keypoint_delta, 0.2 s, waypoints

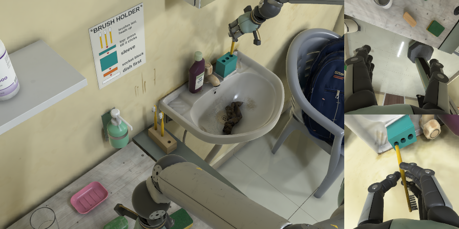R 270 961 1279, -34 83 44, -89 -14 -43, 7, tips 0 -10 145, 23 5 145, 0 14 148, -23 4 145. L -30 921 383, 0 100 0, 53 0 85, 126, tips 0 76 145, 23 -74 147, 0 -74 147, -23 -74 147. Base. Camera 1259, 1 75 66, 100 -1 0

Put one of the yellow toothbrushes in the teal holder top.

R500506503493498496505500502t500506498i500500500m500490496r500500501 L500500500 B500500500
